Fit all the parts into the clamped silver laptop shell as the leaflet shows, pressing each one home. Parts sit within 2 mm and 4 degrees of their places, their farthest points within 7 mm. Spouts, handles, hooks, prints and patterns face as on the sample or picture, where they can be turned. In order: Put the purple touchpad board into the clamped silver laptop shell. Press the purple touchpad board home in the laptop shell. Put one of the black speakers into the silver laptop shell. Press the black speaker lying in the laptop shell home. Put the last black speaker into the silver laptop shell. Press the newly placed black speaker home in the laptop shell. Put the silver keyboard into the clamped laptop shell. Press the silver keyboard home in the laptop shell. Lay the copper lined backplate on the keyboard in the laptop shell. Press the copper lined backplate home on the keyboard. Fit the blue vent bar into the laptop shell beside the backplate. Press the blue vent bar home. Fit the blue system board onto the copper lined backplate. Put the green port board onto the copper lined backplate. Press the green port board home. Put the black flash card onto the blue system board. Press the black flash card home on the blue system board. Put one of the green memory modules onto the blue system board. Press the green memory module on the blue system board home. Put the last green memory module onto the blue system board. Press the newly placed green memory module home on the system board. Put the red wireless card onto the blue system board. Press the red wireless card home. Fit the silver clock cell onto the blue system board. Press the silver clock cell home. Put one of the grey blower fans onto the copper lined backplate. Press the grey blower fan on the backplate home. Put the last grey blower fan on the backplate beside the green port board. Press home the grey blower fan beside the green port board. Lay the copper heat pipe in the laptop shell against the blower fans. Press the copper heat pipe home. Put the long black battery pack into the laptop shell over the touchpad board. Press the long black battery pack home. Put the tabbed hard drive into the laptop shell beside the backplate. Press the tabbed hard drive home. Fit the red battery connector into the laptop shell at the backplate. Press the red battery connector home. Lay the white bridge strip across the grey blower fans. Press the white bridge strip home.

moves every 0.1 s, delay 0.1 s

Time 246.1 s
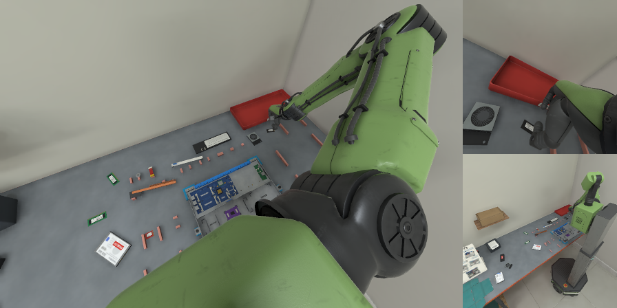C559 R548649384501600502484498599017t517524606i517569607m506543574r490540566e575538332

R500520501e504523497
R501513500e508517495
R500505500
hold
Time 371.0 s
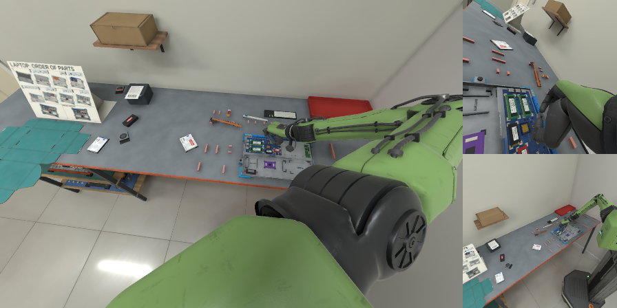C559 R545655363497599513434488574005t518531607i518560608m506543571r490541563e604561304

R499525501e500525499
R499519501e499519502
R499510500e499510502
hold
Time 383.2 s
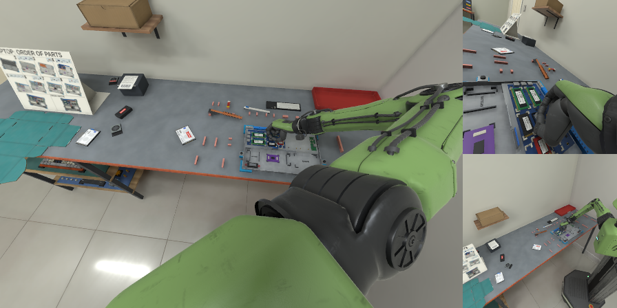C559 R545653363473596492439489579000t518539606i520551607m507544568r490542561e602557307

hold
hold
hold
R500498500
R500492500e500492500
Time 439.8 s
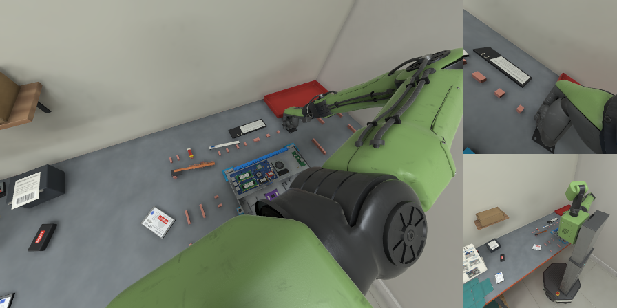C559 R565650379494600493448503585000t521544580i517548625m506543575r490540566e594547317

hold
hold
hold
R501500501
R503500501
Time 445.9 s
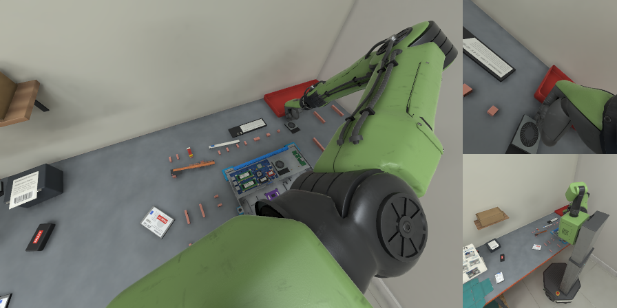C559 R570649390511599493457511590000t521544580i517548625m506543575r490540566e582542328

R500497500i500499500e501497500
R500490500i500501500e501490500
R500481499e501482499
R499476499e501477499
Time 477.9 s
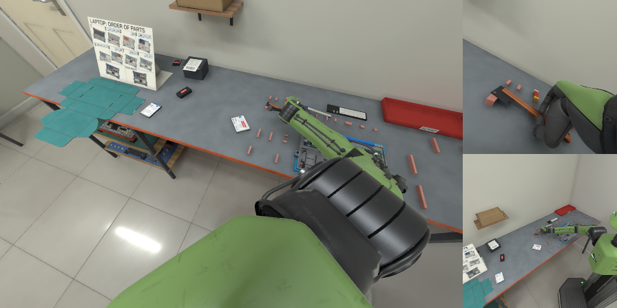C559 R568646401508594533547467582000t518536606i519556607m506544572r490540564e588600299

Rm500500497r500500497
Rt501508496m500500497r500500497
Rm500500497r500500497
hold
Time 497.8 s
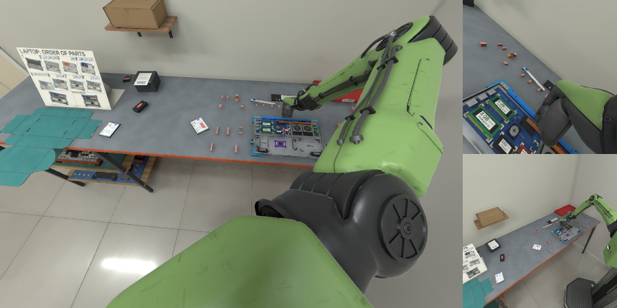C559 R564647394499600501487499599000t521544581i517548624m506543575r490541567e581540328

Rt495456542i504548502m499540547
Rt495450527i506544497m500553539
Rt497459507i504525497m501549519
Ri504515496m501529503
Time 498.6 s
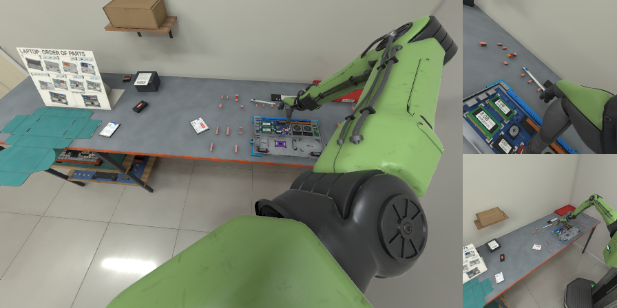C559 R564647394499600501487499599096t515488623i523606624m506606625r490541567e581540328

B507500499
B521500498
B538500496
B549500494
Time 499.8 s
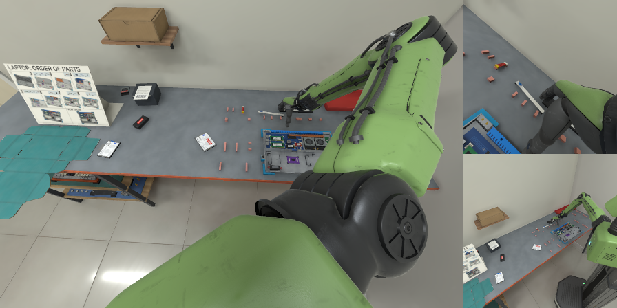C559 R564646395499600501487498599096t515488623i523606624m506607625r490541567e580540330

B547498455
R500501502 B555497447
R501500500 B562496439
B567496436
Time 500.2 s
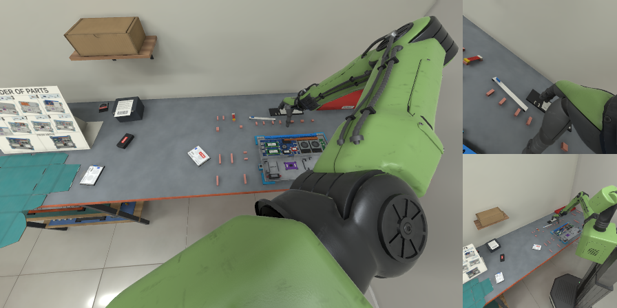C559 R565647395499600501487499599096t515488623i523606624m506607625r490541567e582540329

R501501500 B570496434
B571496432
B570495432
B567496435
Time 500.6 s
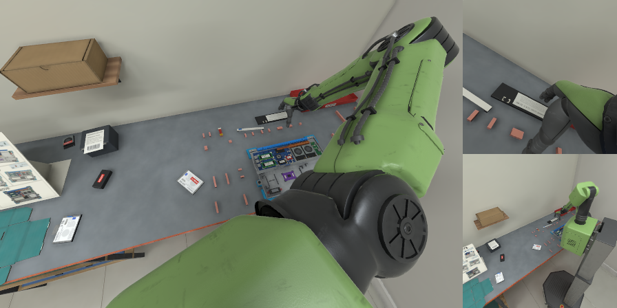C559 R565647394499600501487499599096t515488623i523606624m506607625r490541567e582540328

B562496441
B555497448
R499499500 B547498455
B537498466
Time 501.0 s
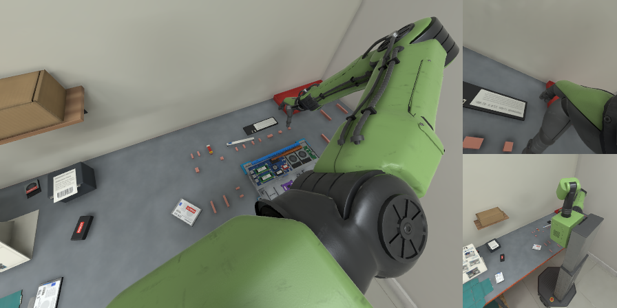C559 R565647394499600501487499599096t515488623i523606624m506607625r490541567e582540327

B526499475
B514499487
R499498499
hold
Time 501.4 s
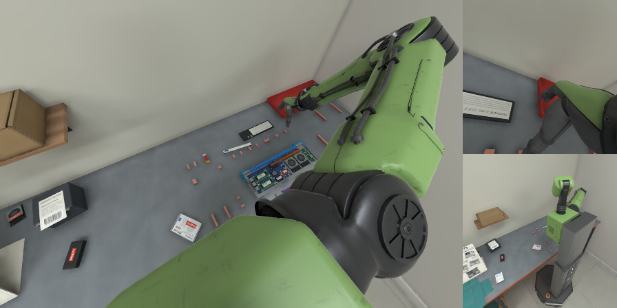C559 R565647394499600501487499599096t515488623i523606624m506607625r490541567e582540328

R499499499
hold
hold
hold
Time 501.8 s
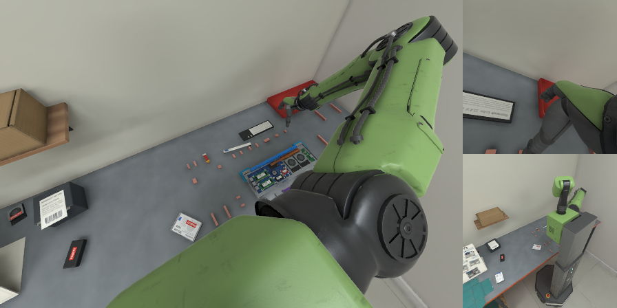C559 R564647394499600501487499599096t515488623i523606624m506607625r490541567e581540328

hold
hold
R487498498500496498500t500513501i500492501m500491500 B500500500
R473497497501492496500t500517501i500488501m500488500
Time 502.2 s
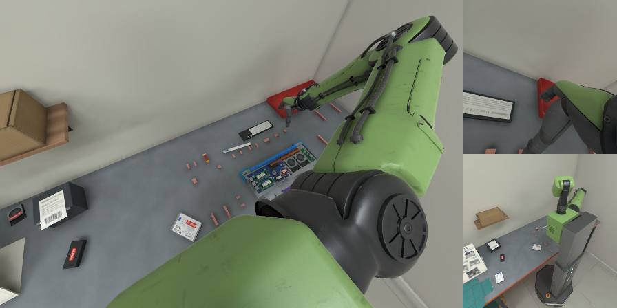C559 R564647394499600501487499599096t515489623i523605624m506606625r490541567e581540328

R457495493502488494500t500515501i500487500m500488500
R448494489502485493500t500506500i500489500m500488500
R445493484502483492500t500506500i500499500m500497500
R448494480502483492500t500519499i500493501m500492500r500500497
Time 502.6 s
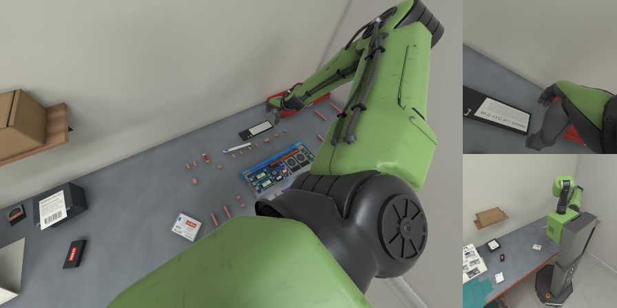C559 R544644390509600505466498594069t516506624i523589625m506590625r490541567e570534334

R457495480501486494500t500502500i500499500m500499500r500500499
R469496484501489495500t500510500i500492500m500493500r500500498
R484497491501494497500t500492500i500499499m500498500r500499501
R495498496
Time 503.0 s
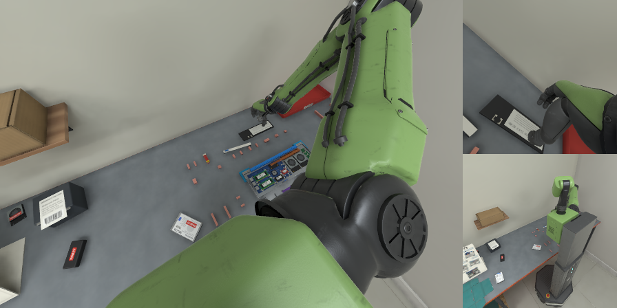C559 R531643384515598509451500587054t515515624i523584626m506585625r490541565e561530337

hold
hold
hold
hold
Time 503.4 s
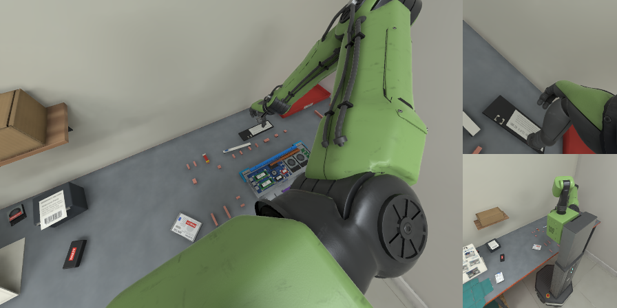C559 R531643384515598509451500587062t515508624i523586625m506585625r490540566e561530337

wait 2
R500501500
R499505500e500505500
R499513500e500513500
R500521500e499521500
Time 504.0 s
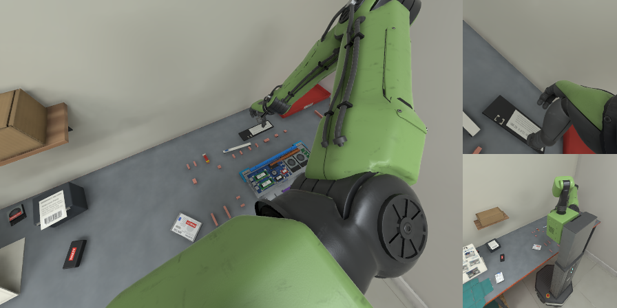C559 R531643384515598509451500587062t515508624i523586625m506585625r490540566e561531337

R500526500e497524501
R500525500e498524501
R500520500e503521499
R500511500e504513498
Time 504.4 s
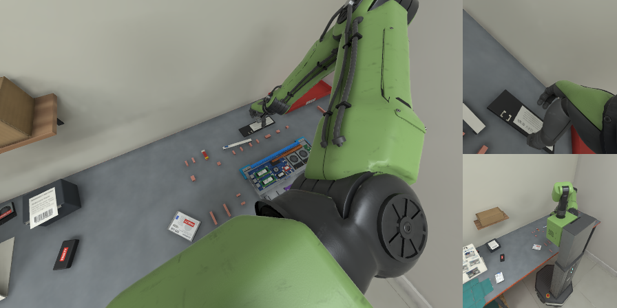C559 R531643384515598509451500587062t515508624i523586625m506585625r490540566e561531337

hold
hold
R500494500498500503500
R501491501497500506500
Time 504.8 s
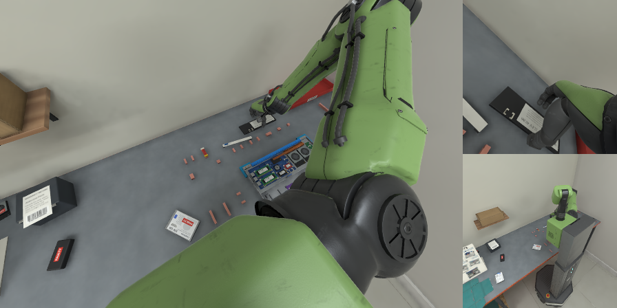C559 R531643384515599509451500587062t515508624i523586625m506585625r490540566e562530337

R501488501497500507500
R501489500497499507500
R500492500498499505500
hold
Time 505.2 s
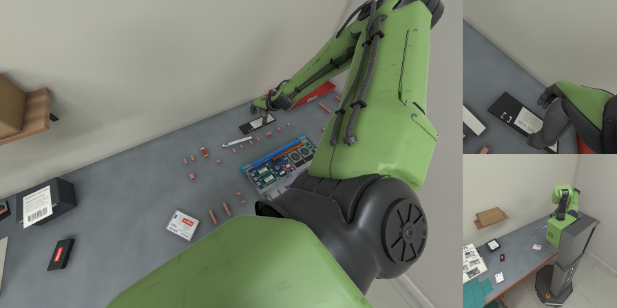C559 R531638384505600504451499587062t515508624i523586625m506585625r490540566e570529333

hold
hold
R500503500
R500509500e499509501
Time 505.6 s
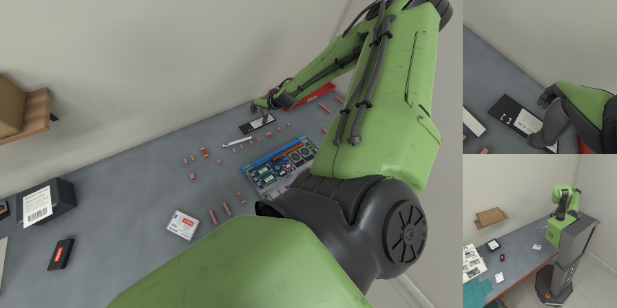C559 R531638384504600504450499587062t515508624i523586625m506585625r490540566e570529333

R500517500e499517501
R499522500e498521501
R499522500e499522500
R500516500e499516500
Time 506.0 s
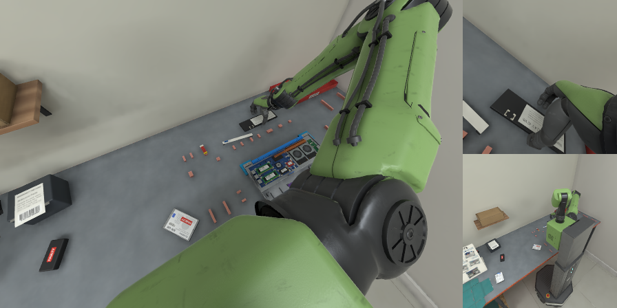C559 R531638384504600504450499587062t515508624i523586625m506585625r490540566e570529333

hold
hold
R501501499
Rt500501501
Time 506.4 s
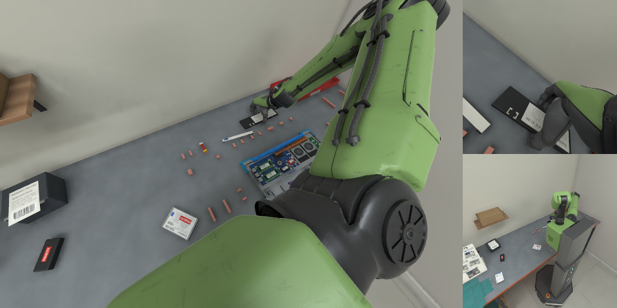C559 R531638385505600504450499587064t515507624i523585625m506585625r490540566e569529334

Rt500502501i500500501
Rt500507500i500494500m500495500
Rt500505500i500494500
Ri500495500m500495500
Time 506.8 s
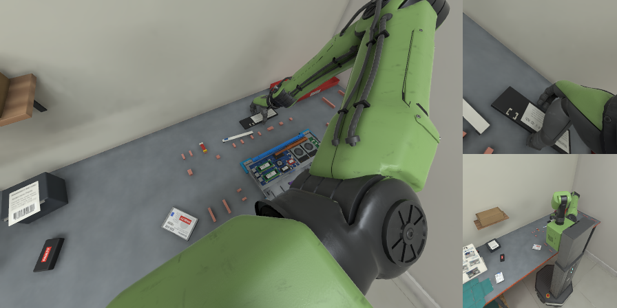C559 R530638385505600504450499587061t515507624i523583625m506582625r490540566e569529334

Rt500505500i500495500m500495500
Ri500495500m500495500
Rm500495500
Rt500506500i500495500m500495500
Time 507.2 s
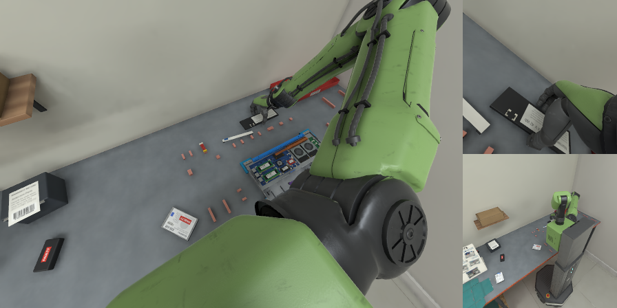C559 R530638385505600504451499587056t515507624i524581625m506576625r490540566e569529334

Ri500495500m500495500
Rt500501500i500495500m500500499
Ri500495500m500501500
Ri500495500
Ri500495500
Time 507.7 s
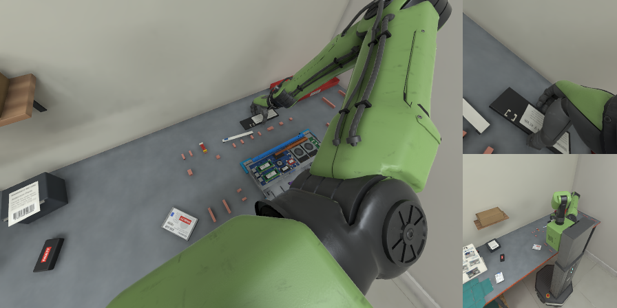C559 R531638385504600504451499587054t515507624i524577626m506576626r490540566e570529333

Ri500495500
Ri500494500
hold
Ri500494499
Rt500505500i499497499m500498499
Rt500510500i499496499m500496499r500501498
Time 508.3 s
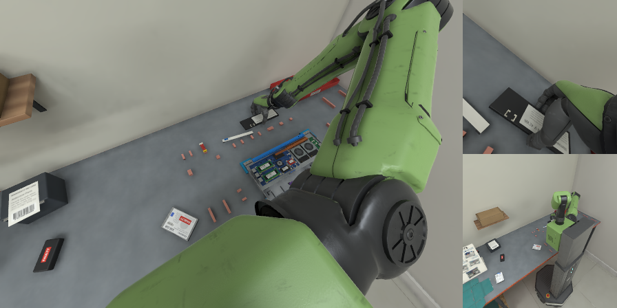C559 R531638384504600504451498587053t515507624i524575626m506576626r490540566e570529333

Rt500512500m500495499r500500497
Ri499495499
Rr500500497
Rr500500497
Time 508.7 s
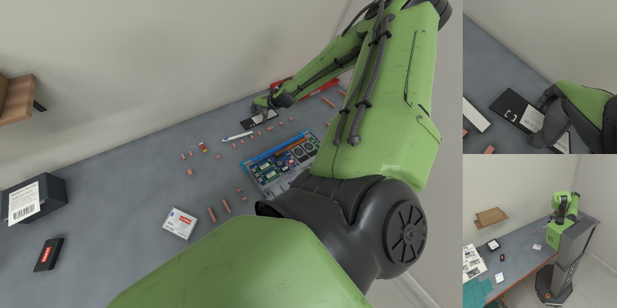C559 R531638385504600504450499587051t515508624i523575625m506574625r490540563e569529334

hold
R501501499t501511500r500501497
R501498499e503498499
R501495499e503494499
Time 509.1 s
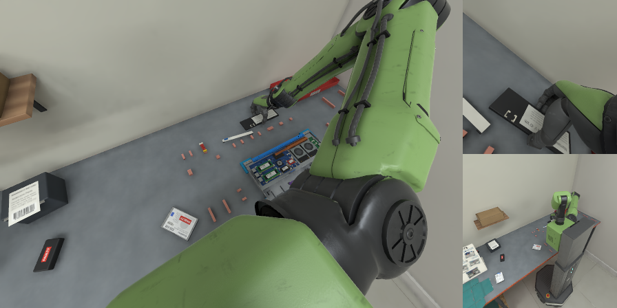C559 R530638385505600504450499587051t515508625i523574625m506574625r490541559e569529334

R501494499r500501498e503494499
hold
hold
Rt501510499i500495500r500501499
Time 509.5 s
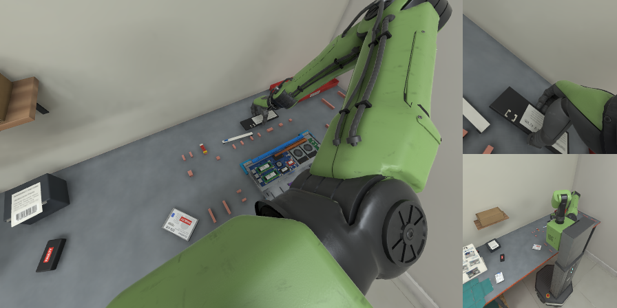C559 R531638384504600504450499587050t515509625i523574625m506574625r490542557e570529333

hold
hold
R500497500
R500493500e499493500
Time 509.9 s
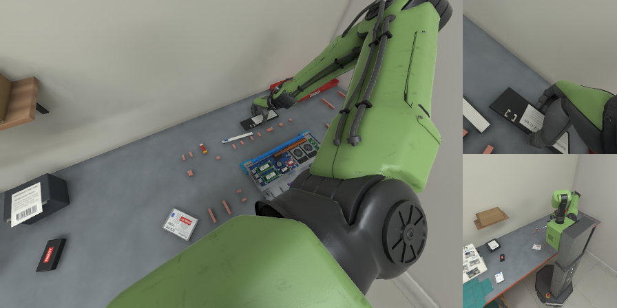C559 R531638384504600504450499587050t515509624i524575626m506574625r490543556e570529333

R500488500e499489500
R500489500e499489500
hold
hold
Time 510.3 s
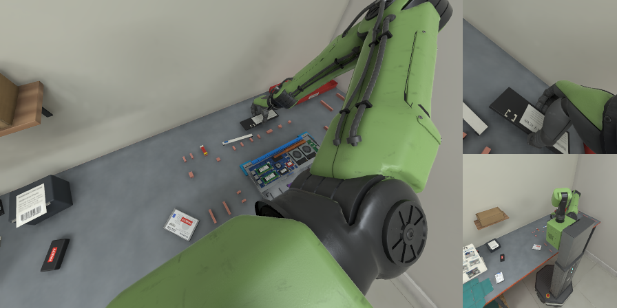C559 R531638384504600504450499587050t515509624i524575626m506574625r490543556e570529333

hold
hold
hold
B498500500
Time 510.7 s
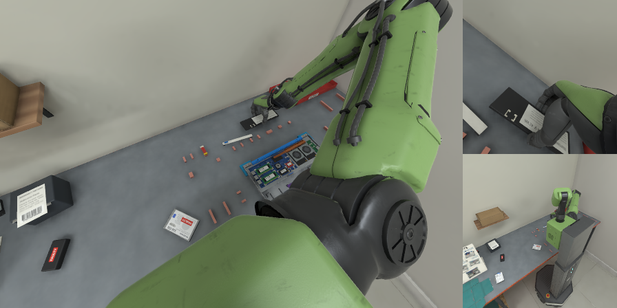C559 R531638384504600504450499587050t515509624i524575626m506574625r490543556e570529333

B487500500
B472500500
R501498497 B459500500
B456500500
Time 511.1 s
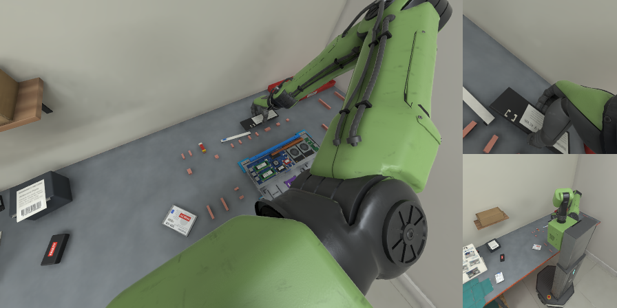C559 R531638384505600504450499587050t515509624i524575626m506574625r490543556e570529332

B464500500
B480500500
hold
hold
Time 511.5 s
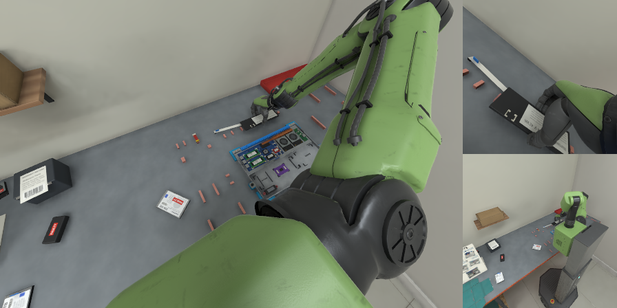C559 R531638384504600504450498587050t515509624i524575626m506574625r490543556e570529334

hold
hold
hold
hold
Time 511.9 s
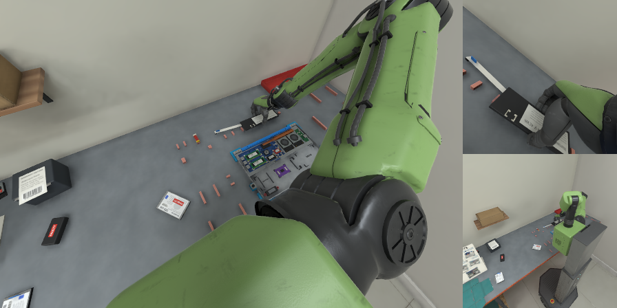C559 R531638384504600504450499587050t515509624i524575626m506574625r490543556e570529333

hold
R500501500
R500504499e500505500
R500508500e500509500
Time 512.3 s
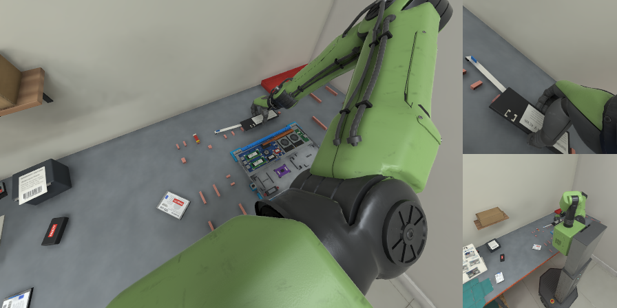C559 R531638384504600504450499587050t515509624i524575626m506574625r490543556e570529333

R499509500e500509500
R499504501
hold
hold
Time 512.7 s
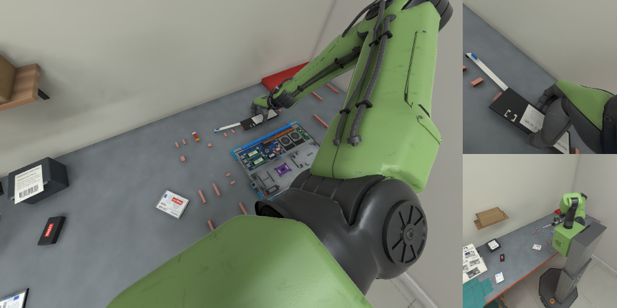C559 R531638384504600504450499587050t515509624i524575626m506574625r490543556e570529333

hold
Rt501508500i500496499
Rt500503500i500499500m500499500
Rt500499500i500501500m500501500
Rt500498500i500502500m500502500
Rt500497500i500503500m500503500
Rt500496500i500504500m500504500
Rt500493500i500512500m500512500r500499504
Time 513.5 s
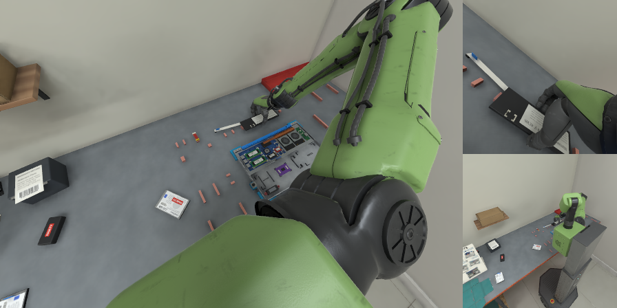C559 R531638384504600504450499587057t515505624i524578626m506578626r490543556e570529333

Rt500497500r500498506
Rt500501500r500498507
Rt500503500r500499505
Rt500503500r500499504
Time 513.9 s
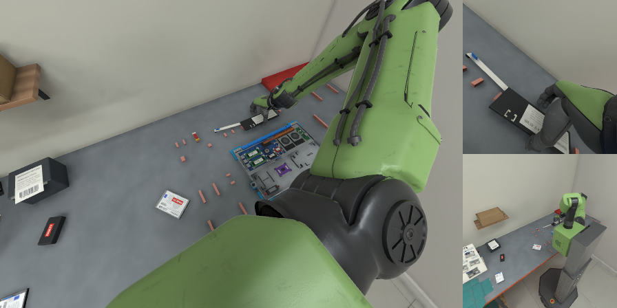C559 R531638384504600504450499587070t515504624i524588626m506588625r490540564e570529333

Rr500500502
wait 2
R502501498
R503503496
hold
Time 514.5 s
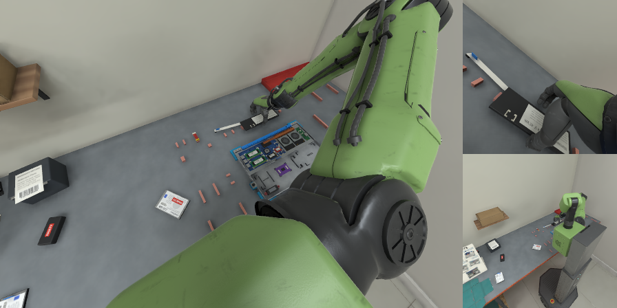C559 R531638384504600504450499587068t515505624i524588626m506588625r490540566e571530333

hold
hold
hold
R500499500
hold
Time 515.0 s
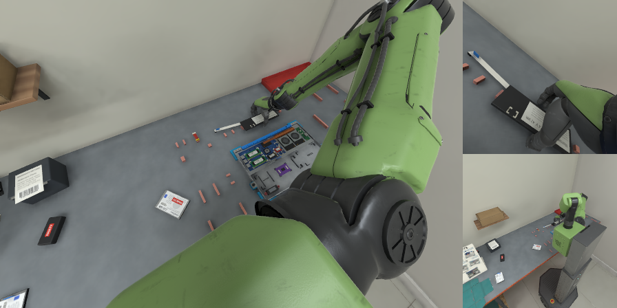C559 R531639383504600504450499587068t515505624i524588626m506588625r490540566e571530333

hold
hold
Rt500505500i500496500m500495500
hold
Rt500505500i500496500m500495500
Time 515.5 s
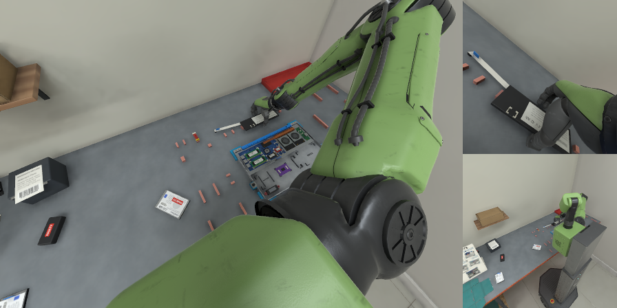C559 R531639383504600504450499587062t515508624i524586626m506585626r490540566e571530333

Rt500505500i500496500m500495500
Rt500505500i500496500m500495500
Ri500495500m500495500
Rt500499500i500495500m500499500
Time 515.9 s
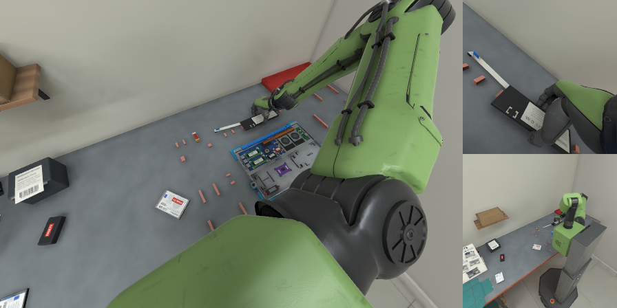C559 R531639383504600504450499587053t515512624i524581626m506580626r490540566e571530333

Ri500495500
Rt500502500i500499500m500498500
Rt500509499i499498499m500496499r500500499
Rt501515498i499496499m500494498r500500497
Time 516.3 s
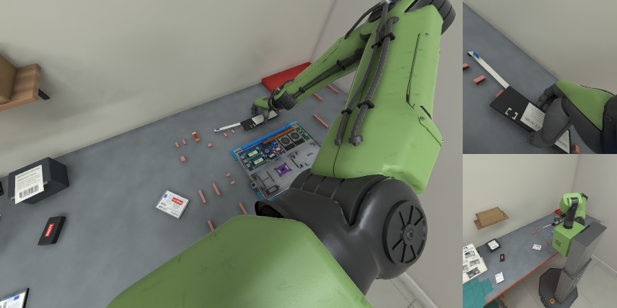C559 R531639383504600504450499587053t515511624i524579626m506579626r490540566e571530333

Rt501515498i499495499m500494498
Ri500493500m500492499r500500497
Rt500513499m500492499r500500497
hold
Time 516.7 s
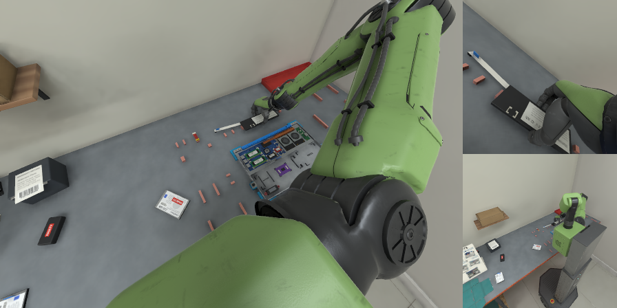C559 R531639383504600504450499587050t516514624i524579625m506579625r490540562e571530332

Ri499493499r500500497
hold
R500498500i499494499r500501497e499497501
R500491500e499491501
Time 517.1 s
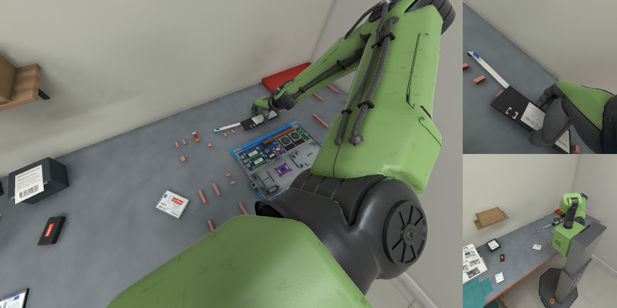C559 R531639383504600504450499587050t515513624i524578625m506578626r490541558e571530333

R500482500e500483500
R500475499r500501499e502478499
R500473499e503476499
R500476499e500476500
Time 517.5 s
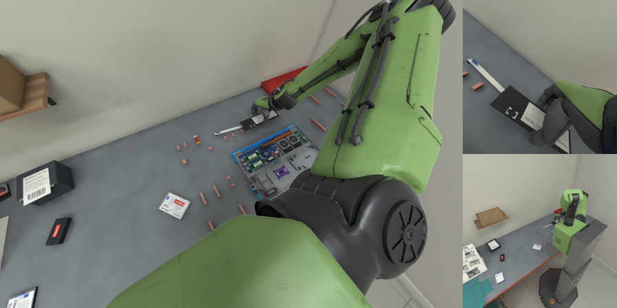C559 R531638383504600504450498587050t515513624i524578625m506578626r490542557e572530332

R500483500e497481501
R500492500e498491501
hold
hold
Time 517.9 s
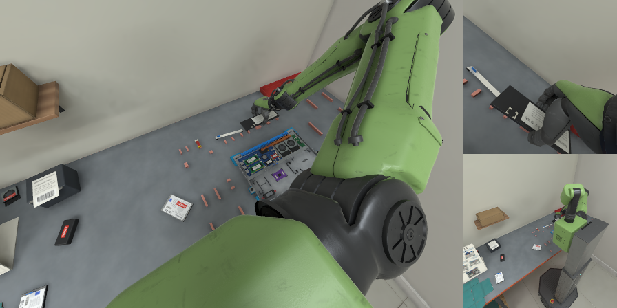C559 R532639383504600504450499587050t515513624i524578625m506578626r490542556e571530333

hold
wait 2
B499500504
B498500510
B496500519
